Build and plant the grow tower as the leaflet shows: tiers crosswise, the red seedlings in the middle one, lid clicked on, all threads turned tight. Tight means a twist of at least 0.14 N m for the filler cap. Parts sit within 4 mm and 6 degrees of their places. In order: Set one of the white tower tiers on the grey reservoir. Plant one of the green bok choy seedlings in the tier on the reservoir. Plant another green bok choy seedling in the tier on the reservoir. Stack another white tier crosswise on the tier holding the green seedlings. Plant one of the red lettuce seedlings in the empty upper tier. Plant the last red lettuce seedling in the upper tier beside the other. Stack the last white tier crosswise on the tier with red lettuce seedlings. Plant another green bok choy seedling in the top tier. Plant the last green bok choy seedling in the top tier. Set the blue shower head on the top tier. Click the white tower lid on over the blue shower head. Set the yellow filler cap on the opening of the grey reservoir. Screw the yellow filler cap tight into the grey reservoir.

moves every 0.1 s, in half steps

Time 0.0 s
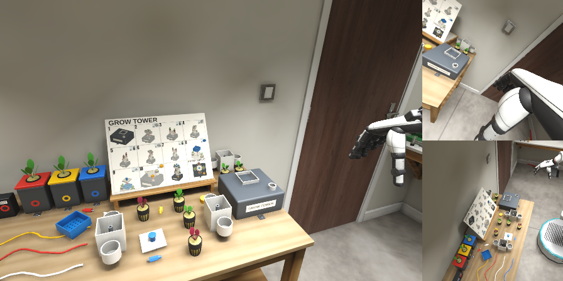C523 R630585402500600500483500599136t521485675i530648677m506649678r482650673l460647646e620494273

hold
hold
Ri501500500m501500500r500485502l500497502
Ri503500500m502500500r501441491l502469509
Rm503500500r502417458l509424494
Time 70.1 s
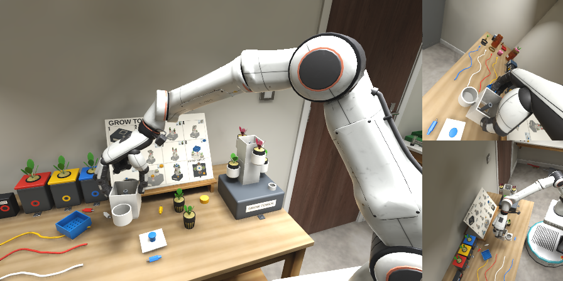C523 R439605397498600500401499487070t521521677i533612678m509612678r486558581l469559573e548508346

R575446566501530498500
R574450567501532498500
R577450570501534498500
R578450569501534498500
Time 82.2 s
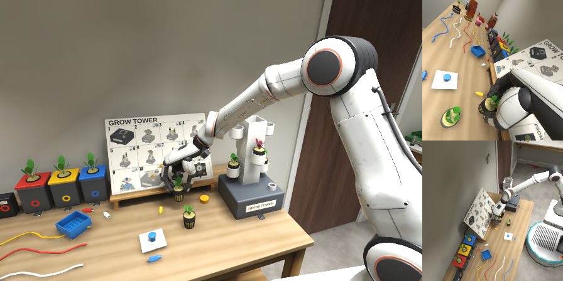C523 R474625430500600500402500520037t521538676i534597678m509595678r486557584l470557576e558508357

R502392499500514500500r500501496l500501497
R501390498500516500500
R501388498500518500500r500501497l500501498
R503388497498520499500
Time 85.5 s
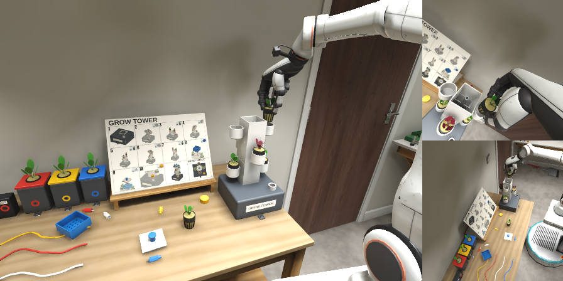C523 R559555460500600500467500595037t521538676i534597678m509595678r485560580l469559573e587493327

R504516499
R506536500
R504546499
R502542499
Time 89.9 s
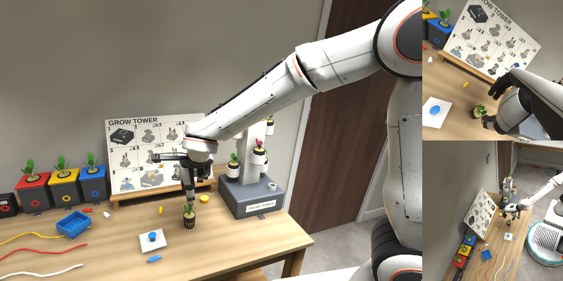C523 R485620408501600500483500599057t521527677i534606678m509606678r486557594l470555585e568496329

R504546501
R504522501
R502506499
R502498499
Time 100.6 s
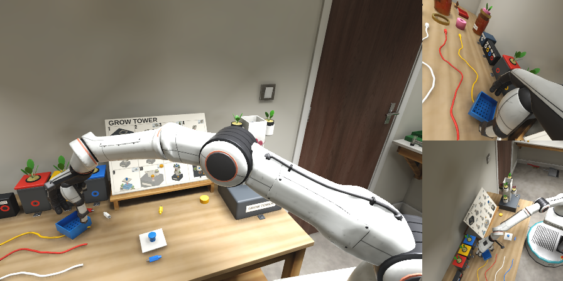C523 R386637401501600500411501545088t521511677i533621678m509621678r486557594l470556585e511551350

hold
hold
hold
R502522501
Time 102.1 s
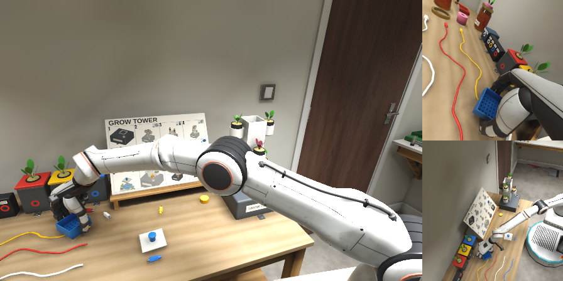C523 R386647402501600499411501545082t521515677i533617678m509618678r486557594l470556585e510557351

Rt500512500i500488500m500488500
Rt500510500i500495500m500495500
Rt501503500i500499500m499500500
Rt501510499i500496500m499497499r500501497l501500497
Rt501517498i499492499m500492498r500500496
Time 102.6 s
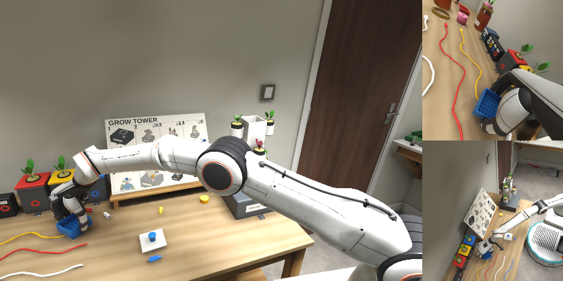C523 R386647402501600499411501545072t521519677i534612678m509613678r486557593l470556584e510557351

Rt501518498i499491499r500500496l501501496
R504486499t501519497i499488499m500489498r500500496l501501496
R506464500r500500496
R518440503r500501496l500501497
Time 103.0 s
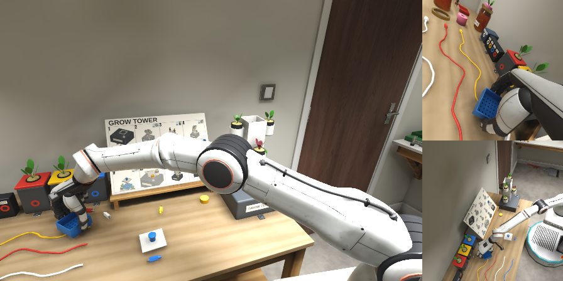C523 R386644402501600499411501545071t521520676i533611678m509612678r486557587l470557579e510555351

R536426511500504500500t501520498i499490499m500491499r499501496l500501497
R558420517500508500500
R571420521500510500500m500491498r500501496l500501497
R581424524500510500500
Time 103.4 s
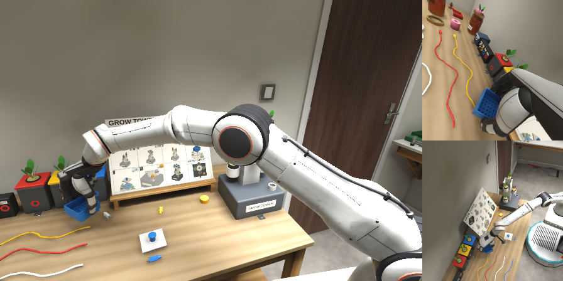C523 R397628405499600500413500549071t521519677i533611678m509612678r486558583l469558575e519537350

R586428527501510498500r500501497l500501497
R586434527499510498500r499502498
R588434528499510498500
R588434528499510498500
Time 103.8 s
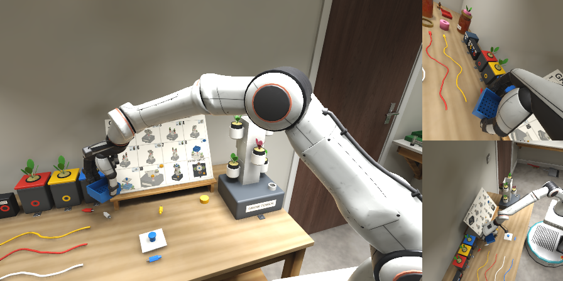C523 R415613411498600500417499556071t521519677i533611678m509611678r486560580l469559572e533519348

R588434528499510496500
R586434527499512496500
R588432528501512498500
R590432528501512498500
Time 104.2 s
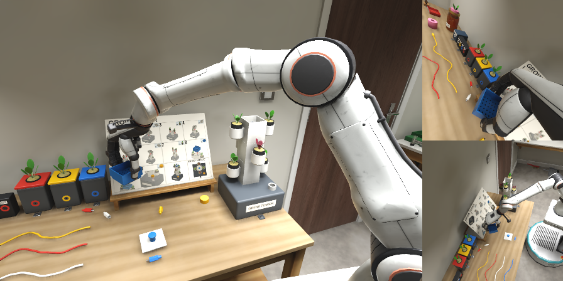C523 R433600417498600500422499563071t521519677i533611678m509611678r486560580l469559572e546508344

R590432528499512498500
R588432528499514496500
R588432528499514496500
R588434528499512498500
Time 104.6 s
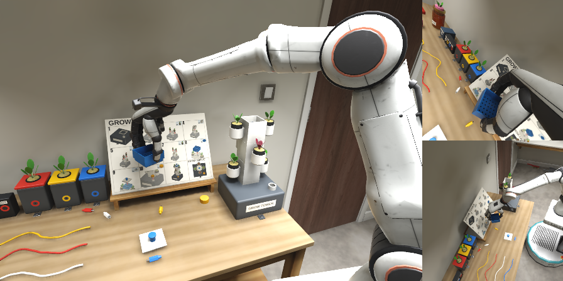C523 R452586424499600500429499570071t521519677i533611678m509611678r486560580l469559572e559501340

R589434530501512498500
R590432528501514498500
R588432528501514498500
R588432528499512498500
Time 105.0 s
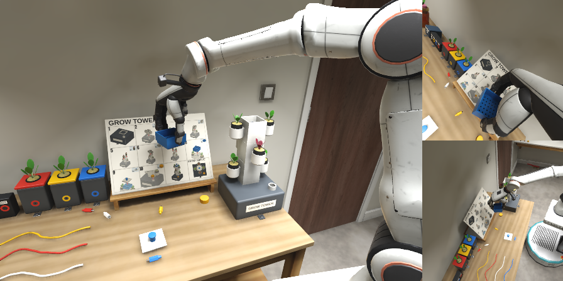C523 R470572430498600500436499577071t521519677i533611678m509611678r486560580l469559572e570497334

R588434528499512496500
R589432530499514496500
R587434530501514498500
R587432530501512498500
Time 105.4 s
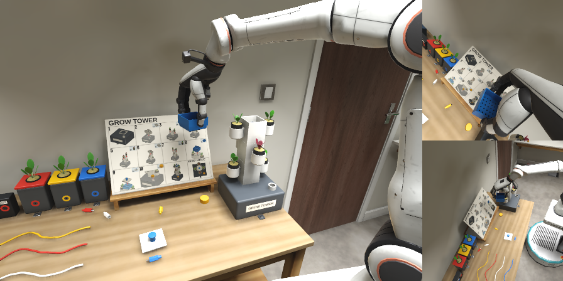C523 R489558436499600500444499583071t521519677i533611678m509611678r486560580l469559572e577494330

R588432528499512498500
R590432528499512498500
R590432528501512498500
R590432528501512498500
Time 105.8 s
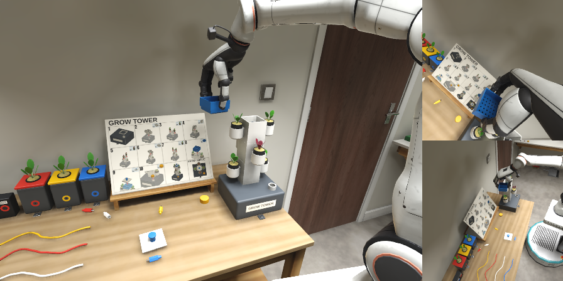C523 R507544442499600500452499588071t521519677i533611678m509611678r486560580l469559572e581494327

R587434530501512498500
R589434530501512498500
R594436529501512498500
R594458529499510498500
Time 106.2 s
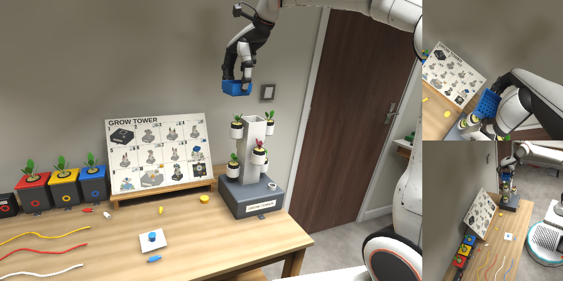C523 R526530449499600500460499592071t521519677i533611678m509611678r486560580l469559572e583494328

R595490532499510498500
R580532527501510498500
R553570518501508498500
R525588507501506498500
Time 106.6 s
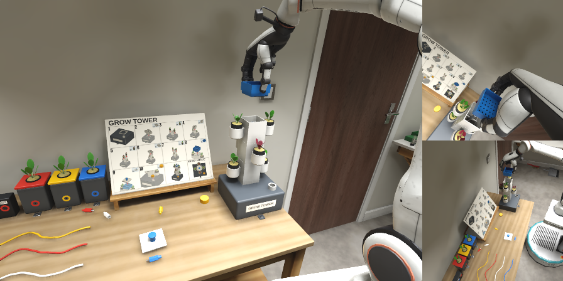C523 R542536454499600500466500594071t521519677i533611678m509611678r486560580l469559572e585493327

R510588503501504498500
R502572499
R501554498
R501536498
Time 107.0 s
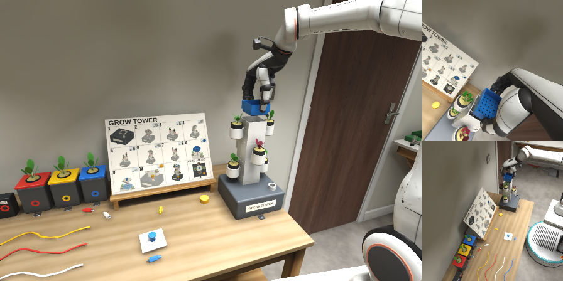C523 R543552455500600500467500595071t521519677i533611678m509611678r486560580l469559572e586493325

hold
R501500498
hold
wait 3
R501500496
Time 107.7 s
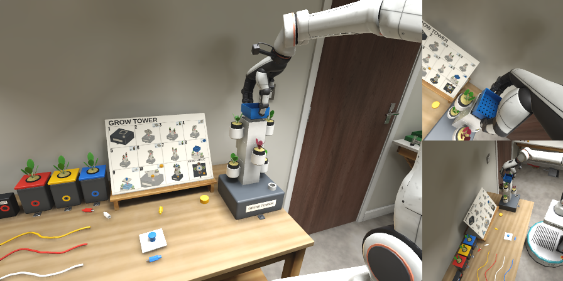C523 R543554455500600500467500595071t521519677i533611678m509611678r486560580l469559572e586493325

hold
hold
hold
R500500500
R500504500499502502500
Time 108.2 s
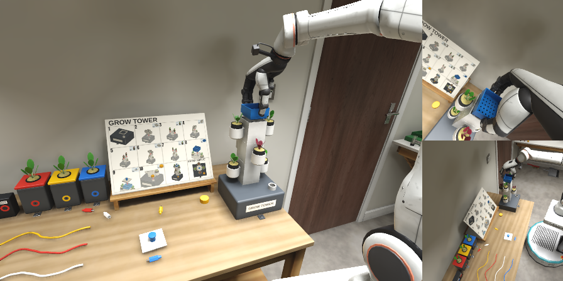C523 R543555455500600500468500595071t521519677i533611678m509611678r486560580l469559572e586493325

R499508502
R500510500
R500510500
R502508499
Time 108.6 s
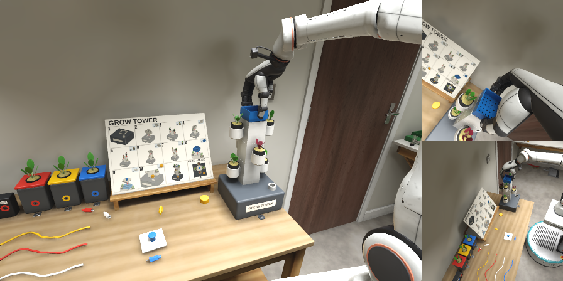C523 R543557455499600500468500595071t521519677i533611678m509611678r486560580l469559572e585493325

R502508499
R502510499
R501510498
R501510498
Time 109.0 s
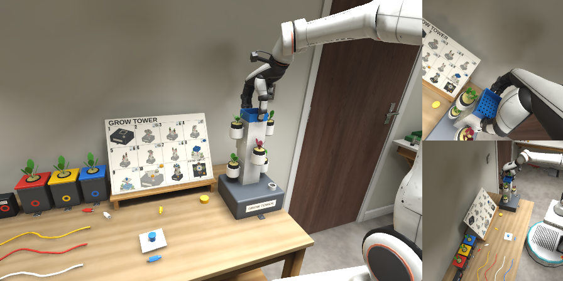C523 R543560455499600500468500595071t521519677i533611678m509611678r486560580l469559572e585493325

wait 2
Rt500512499i500494499m500494499
R502498499t500502500i500499500m500499500
R502496499t500499500i500501500m500501500
R502494499t500499500i500502500m500501500
R501490498t500499500i500502500m500502500
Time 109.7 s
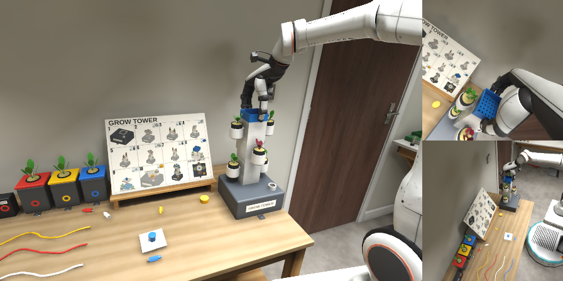C523 R543559455499600500468500595075t521517677i534613678m509613678r486560580l469559572e585493325

R501486498t500498500i500502500m500503500
R502480499t500493500i500507500m500507500r500499502l501498503
R502470499i500508500m500508500r500499505l500499505
R503456497r501496507l501496506
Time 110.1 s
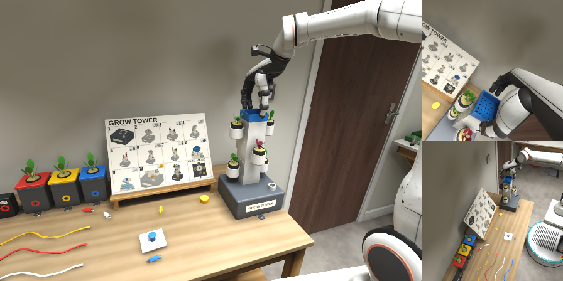C523 R543554455499600500468500595089t521511677i534621678m509621678r486559584l469558576e586493325

R501450498r500498508l501498507
R501466498t501500500r500499506l500500504
Rr500501505l500501504
R502500499r500500503
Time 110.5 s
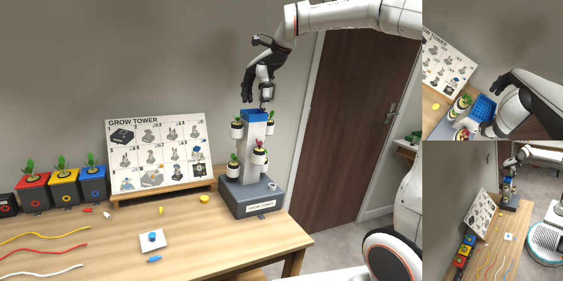C523 R543549455499600500468500595090t522510677i534622678m509622678r486557592l469556583e585493325

Rr500500503
R501494496t500503500i500497500m499497500l501499502
R494472492500502500500t500508500i500492500m499491500l501499501
R480454482t500512500i500488500m500488500
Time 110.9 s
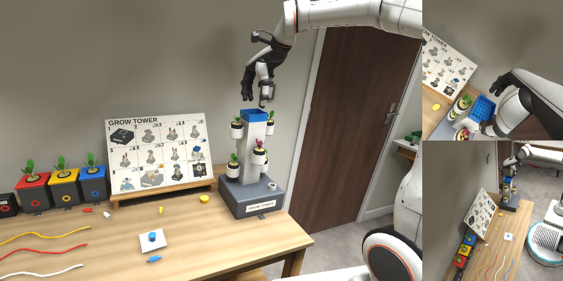C523 R541545454499600500469500595079t522516677i534616678m509616678r486557594l470555585e585493325

R453464461500506500500t500511500i500488500m500488500
R428488441500510500500t500510500i500488500m500488500
R415508434500512500500t500509500i500488500m500488500
R412518431500512500500t500509500i500489500m500489500
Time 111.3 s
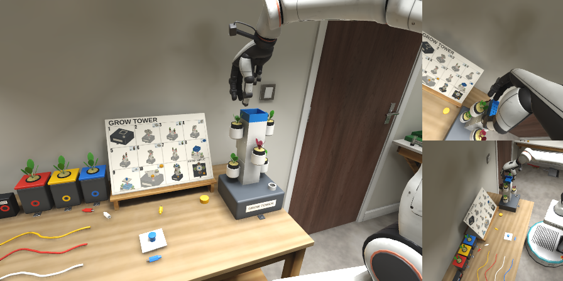C523 R526544442500600500476500597049t522529677i534600678m509600678r486557594l470555585e586493320

R416526432498512499500t500510500i500494500m500494500
R414528431498512501500t500502499m500498499r500500499
R415530434499512502500t501513497i499492498m500492497r500501497l500501498
R415530434499514502500t499503500i500499500m500499500r499500500l500501500
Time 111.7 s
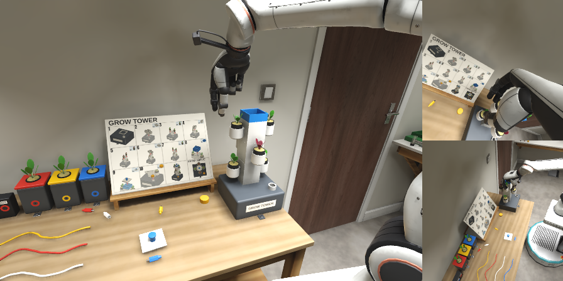C523 R507550428500600501486499599030t522540675i533591677m509592676r486557592l470556583e586493318

R415530434498514501500t500508499i500496499m500497499r500500499l500500499
R415530434498514501500t499496502i501503501m500503502r500500501l501499501
R417528434498514501500t500497501m500502501r500500501
R417530434498516501500i500503501
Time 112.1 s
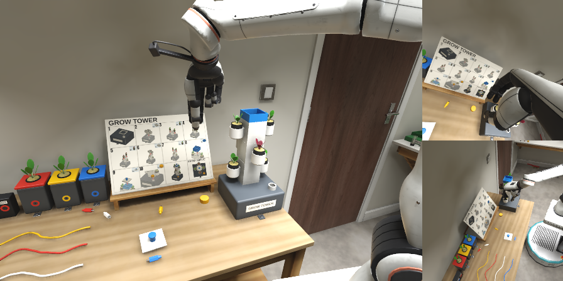C523 R488556413500600501498499600034t521539677i534594678m509594678r486557594l470555584e581493321

R417530434498516501500t500499500
R415532434498514501500
R420538437498514499500
R424550440498514499500
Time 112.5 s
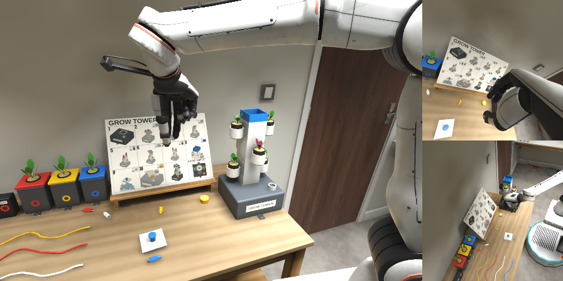C523 R470564399500600501510499600035t521538677i534594678m509594678r486557594l470555584e569495325

R432566447498514501500
R443580454498514501500
R458592467498514501500
R471600477498514501500
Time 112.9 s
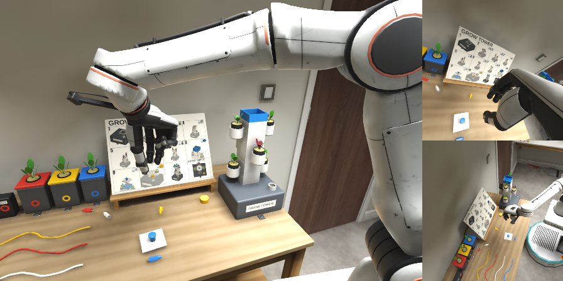C523 R458583390500600500521500598035t521538677i534594678m509594678r486557594l470555584e555500326

R486606485499514502500
R495608494499512502500
R501612498499512502500
R502612501499512502500
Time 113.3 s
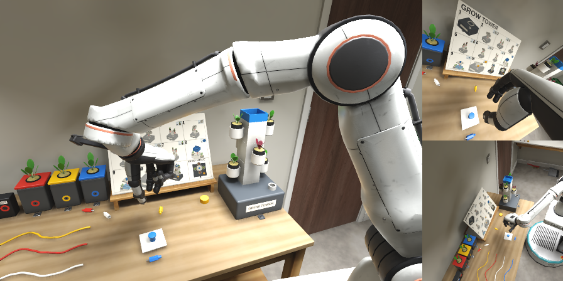C523 R456607389500600500531500595035t521538677i534594678m509594678r486557594l470555584e545505328

R502606501500512500500
R502604499500510500500
R502594499
R502580499499502502500
